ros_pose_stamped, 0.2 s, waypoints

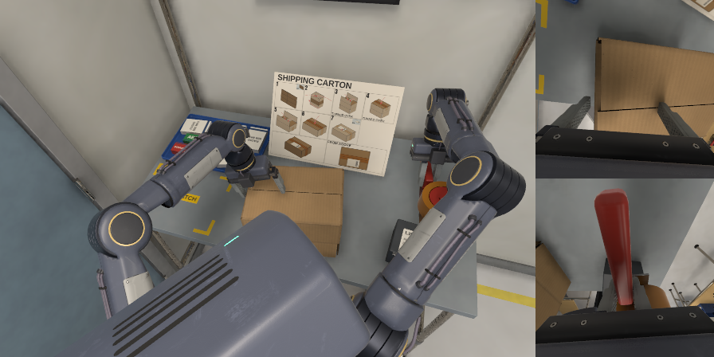R 356 -562 1033, -34 19 -92, -49 -87 0, 22. L 499 -130 1055, -12 -23 -97, -44 -86 26, 109. Base. Camera -50 -33 1832, 59 -13 -79, -34 -94 -10
right_pose: {position: {x: 0.3559, y: -0.5622, z: 1.0331}, orientation: {x: -0.947, y: 0.249, z: 0.194, w: 0.051}}
right_gripper: {position: 0.0219}
left_pose: {position: {x: 0.4985, y: -0.1301, z: 1.0546}, orientation: {x: 0.963, y: -0.235, z: -0.032, w: 0.128}}
left_gripper: {position: 0.1094}
base: {forward: 0.0000, left: 0.0000, turn_left: 0.000}

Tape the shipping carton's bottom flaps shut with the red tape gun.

right_pose: {position: {x: 0.3565, y: -0.5620, z: 1.0342}, orientation: {x: -0.946, y: 0.249, z: 0.199, w: 0.051}}
right_gripper: {position: 0.0002}
left_pose: {position: {x: 0.5124, y: -0.1398, z: 1.0517}, orientation: {x: 0.964, y: -0.235, z: -0.031, w: 0.123}}
left_gripper: {position: 0.1090}
base: {forward: -0.0104, left: 0.0075, turn_left: 0.003}
